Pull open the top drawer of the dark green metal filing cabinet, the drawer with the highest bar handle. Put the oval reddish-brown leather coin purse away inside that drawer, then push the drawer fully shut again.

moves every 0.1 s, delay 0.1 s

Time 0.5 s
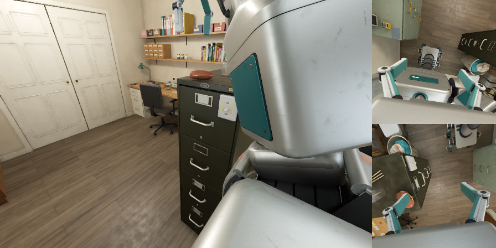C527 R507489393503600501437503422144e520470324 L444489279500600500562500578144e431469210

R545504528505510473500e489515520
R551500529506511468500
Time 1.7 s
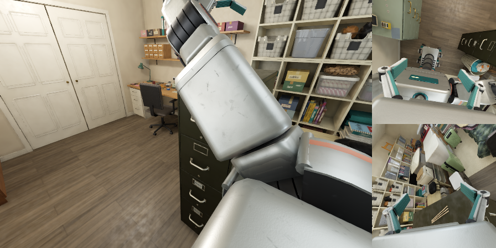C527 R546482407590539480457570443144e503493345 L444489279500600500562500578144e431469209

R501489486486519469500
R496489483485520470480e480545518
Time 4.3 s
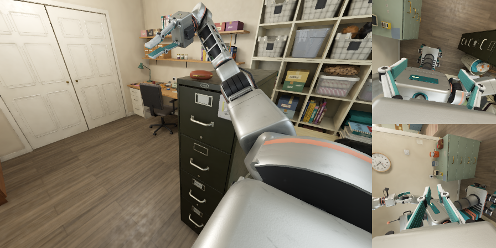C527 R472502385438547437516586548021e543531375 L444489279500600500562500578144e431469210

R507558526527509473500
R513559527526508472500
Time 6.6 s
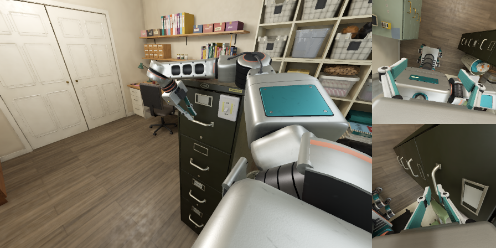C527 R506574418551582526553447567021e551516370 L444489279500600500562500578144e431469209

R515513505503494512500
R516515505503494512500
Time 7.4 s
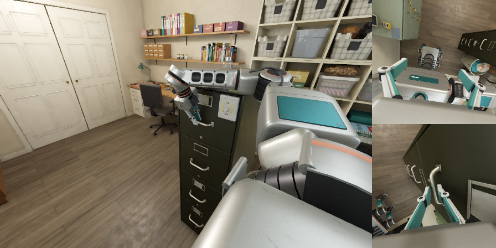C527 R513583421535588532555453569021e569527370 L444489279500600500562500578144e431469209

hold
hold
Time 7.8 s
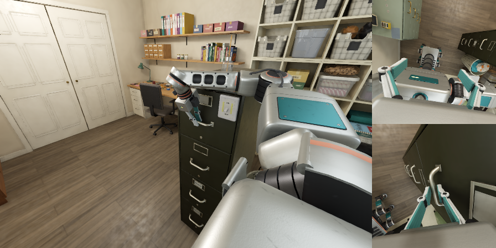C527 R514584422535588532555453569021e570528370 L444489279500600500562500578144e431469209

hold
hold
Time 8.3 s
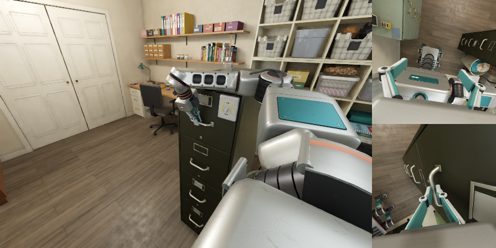C527 R514584422535588533554453569012e570528370 L444489279500600500562500578144e431469209

R496500496
R492500490
R486500482
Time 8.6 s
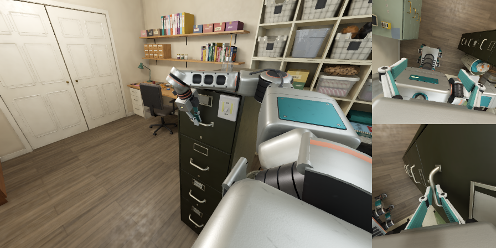C527 R514584422535588533554453569012e570528370 L444489279500600500562500578144e430469209

R478500472
R469500462
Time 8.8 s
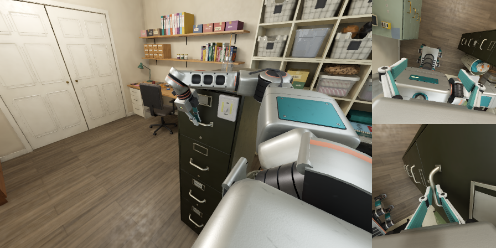C527 R513584421535588533554452569012e568528369 L444489279500600500562500578144e430469209

R464500455
R461500452
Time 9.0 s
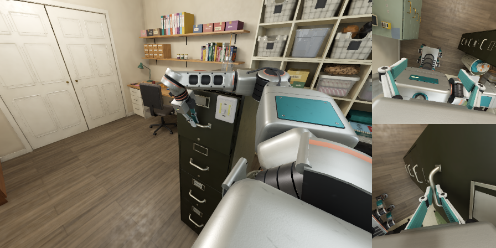C527 R509584415535587533554452569012e567527370 L444489279500600500562500578144e430469209

R460500450
R459500449
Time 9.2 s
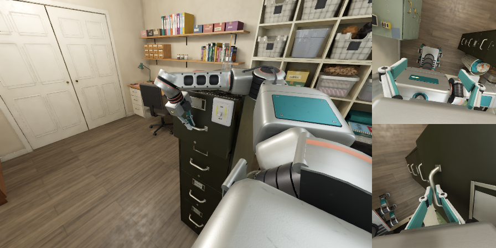C527 R503584408535588533554452569012e563525371 L444489279500600500562500578144e430469209

R458500447
R458500447
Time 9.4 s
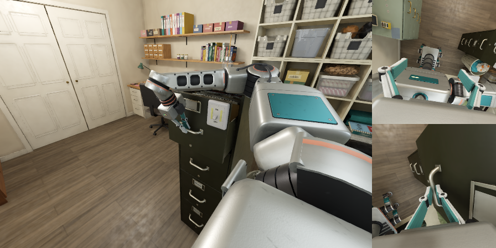C527 R497584400535588533554452569012e557523371 L445489279500600500562500578144e430469209

R458500448
R458500448
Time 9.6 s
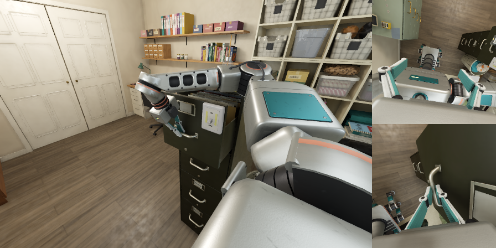C527 R490584392535588533554452569012e551522372 L444489279500600500562500578144e430469209

R460500450
R461500452
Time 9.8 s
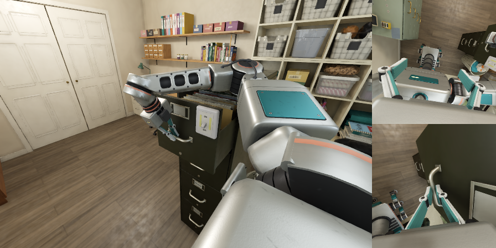C527 R484584384535588533554452569012e544520372 L444489279500600500562500578144e430469209

R466500457
R471500464
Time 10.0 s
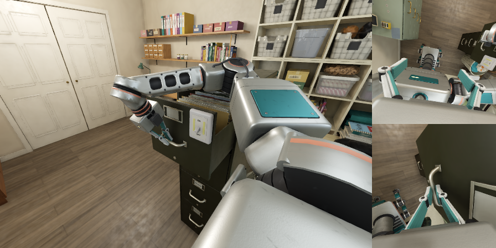C527 R478584376535588533554453569012e537519371 L444489279500600500562500578144e431469209

R478500472
R485500481
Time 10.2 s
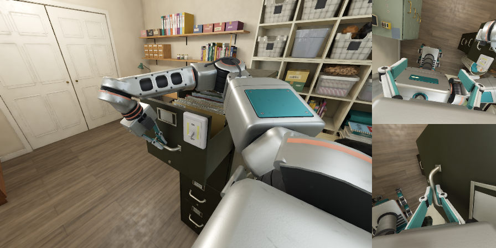C527 R473584370535588533554453569012e531519370 L444489279500600500562500578144e431469209

R490500488
hold
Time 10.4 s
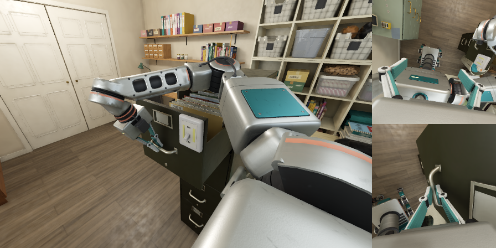C527 R470584366535588533554453569012e527519370 L444489279500600500562500578144e431469209

hold
hold
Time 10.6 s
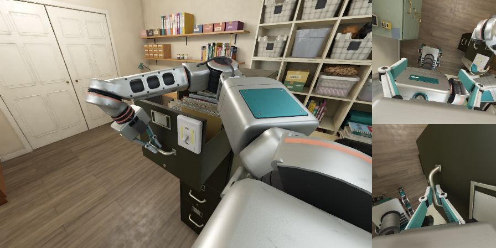C527 R469584365535588533554453569012e526519369 L444489279500600500562500578144e431469209

hold
R499500500500500500500
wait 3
R500500500 L499499500
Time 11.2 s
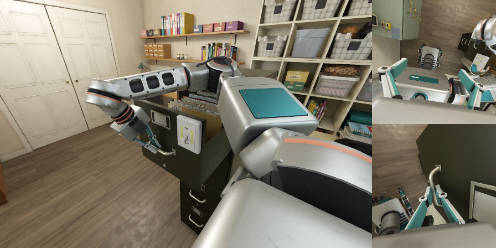C527 R469584365535588533554453569012e526519370 L444489279500600500562500578144e430469209

hold
L500499500
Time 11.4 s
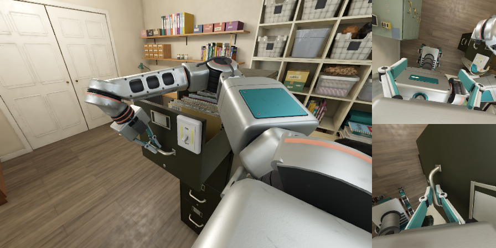C527 R469584365535588533554453569012e526519370 L444489279500600500562500578144e431469209

hold
R500500500500500500510
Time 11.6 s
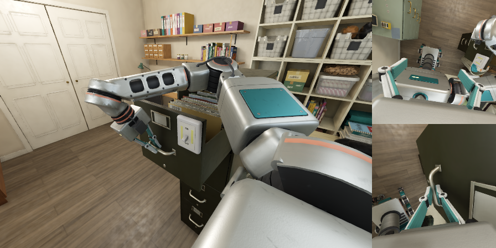C527 R469584365535588533554453569012e526519370 L444488279500600500562500578144e431469209

R500500500500500500509
hold
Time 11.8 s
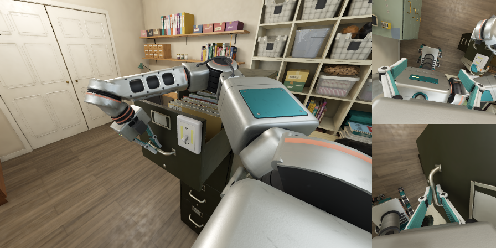C527 R469584365535588533554453569022e526519370 L445488279500600500562500578144e431469210

hold
R499499500
R497493497499501501500e499493497
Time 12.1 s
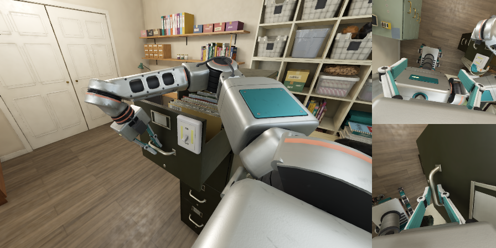C527 R469584365535588533554453569022e526519370 L445488279500600500562500578144e431469210

R494485494498501502500e499485494
R492470492497500503500
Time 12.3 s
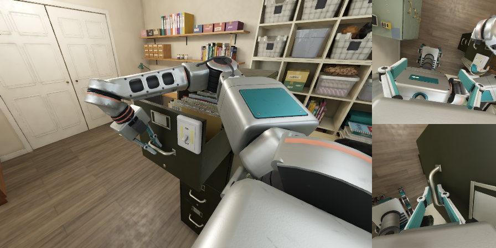C527 R469584365535588532555453569021e526518369 L445488279500600500562500578144e431469209

R491456492496500504500
R493444494493500506500
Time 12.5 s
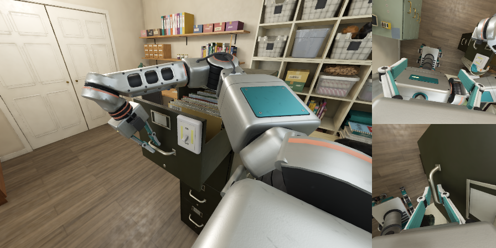C527 R467580363534589531556455570021e526515368 L445489279500600500562500578144e431469209

R495437496491499509500
R495434496493498512500
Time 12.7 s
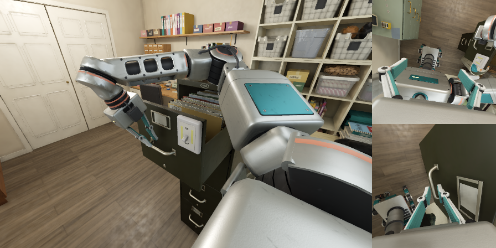C527 R466571362531591528557459571021e527510366 L445489279500600500562500578144e431469210

R494433497496496514500
R498435502500494514500
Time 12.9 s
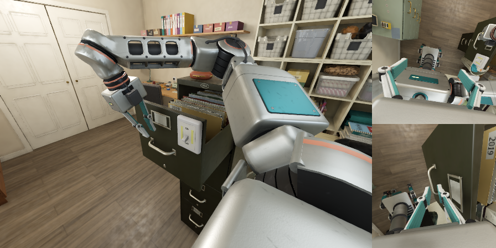C527 R465560362525594524558466574021e531506364 L444489279500600500562500578144e431469209

R506438511503492513523
R519448525504492511500
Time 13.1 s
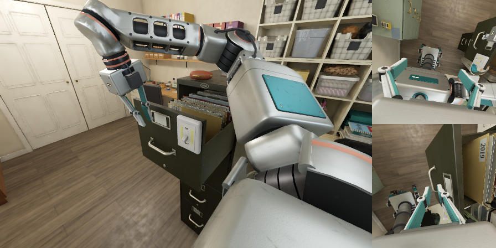C527 R464549361516596523559472576021e535502363 L444489279500600500562500578144e431469210

R531457536504493509540
R539466543502495507529
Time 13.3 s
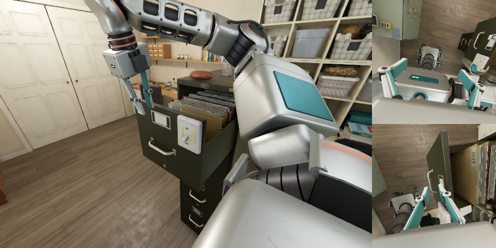C527 R466539365508596526557474578040e542499361 L444489279500600500562500578144e431469210

R541471545500496505529
R543475545498497504500
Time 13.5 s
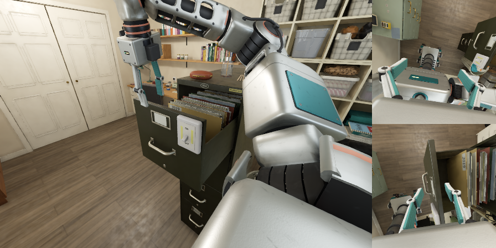C527 R472533371502596528555476580068e550498361 L444489279500600500562500578144e431469210

R544478546498498503534
R545481548
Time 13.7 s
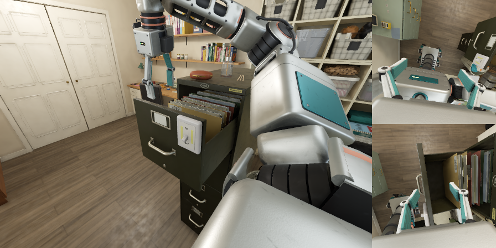C527 R479529379499596527554478581092e558499360 L444489279500600500562500578144e431469210

R545484549500499501500
R544487550501499501500
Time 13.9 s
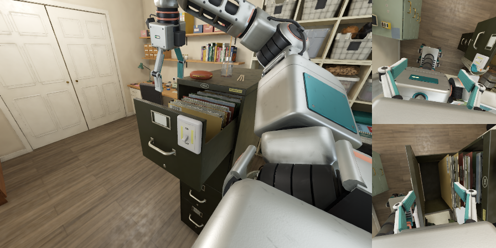C527 R487525387497597525554481582116e564500359 L444489279500600500562500578144e431469210

R544489551503498502500
R543490552504497503500e522515501
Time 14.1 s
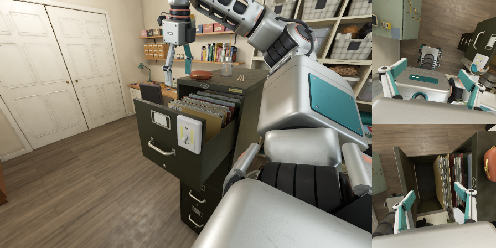C527 R494523395495597525553481582116e568501358 L445489279500600500562500578144e431469210

R543490553505496505500e519521505
R542490553504496508500
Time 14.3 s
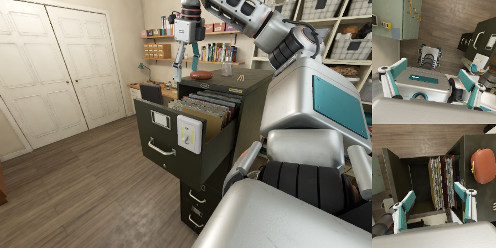C527 R502521404493596526552481583116e572503358 L445489279500600500562500578144e431469210

R541489553504495510500
R541487553503494512500e510517505
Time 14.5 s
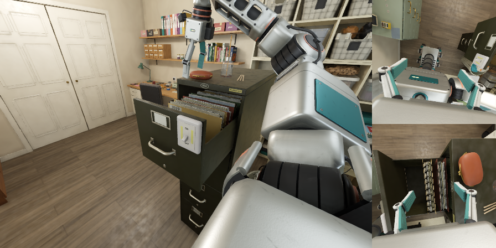C527 R509519413488595528551481584116e575506359 L444489279500600500562500578144e431469210

R540486552502494513500e504512505
R539489550500496511500
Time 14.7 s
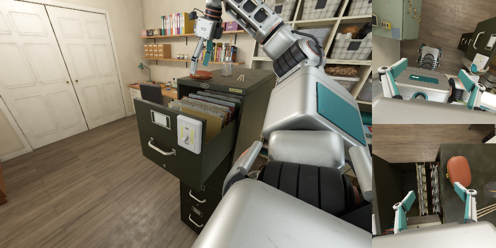C527 R516517421481594529549484586116e577509359 L444488279500600500562500578144e431469210

R535492546499497508500
R527495535
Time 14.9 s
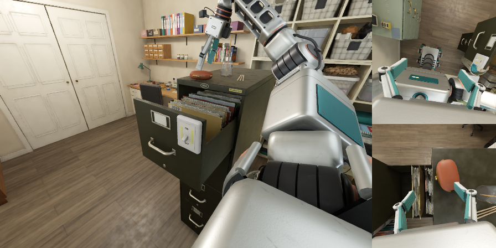C527 R522515430473592528547488587116e577510360 L445488279500600500562500578144e431469210

R518497524500500502500
R509498513501500501500
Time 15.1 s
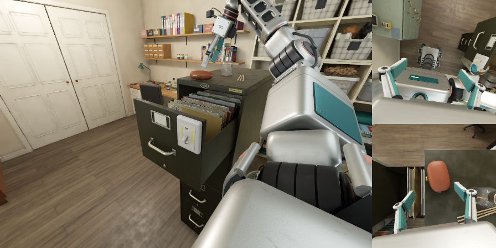C527 R528514437469591526546491588116e574508360 L445489279500600500562500578144e431469209

hold
R501499502
